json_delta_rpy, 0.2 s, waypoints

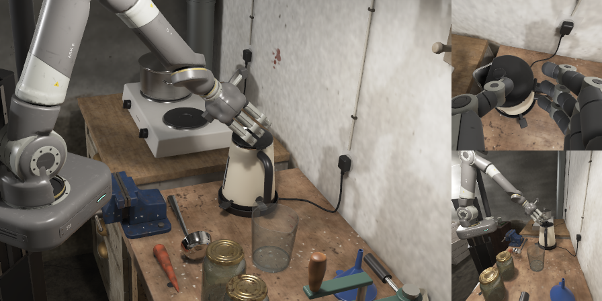R 361 533 280, 42 57 -71, 81 -59 0, 41, tips 0 -33 176, 30 30 178, 0 31 178, -30 30 178. Camera 904 -960 1102, -33 80 -49, 91 40 5

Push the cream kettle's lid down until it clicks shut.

{"arm": {"position": {"x": -19.3, "y": 20.2, "z": -7.2}, "rotation": {"roll": 0.2, "pitch": -0.1, "yaw": 0.0}, "thumb": {"thumb_x": 0.0, "thumb_y": 0.6, "thumb_z": -0.3}, "index": {"index_x": 0.0, "index_y": 0.4, "index_z": 0.1}, "middle": {"middle_x": 0.0, "middle_y": 0.0, "middle_z": -0.6}, "ring": {"ring_x": 0.0, "ring_y": 0.1, "ring_z": 0.0}}}
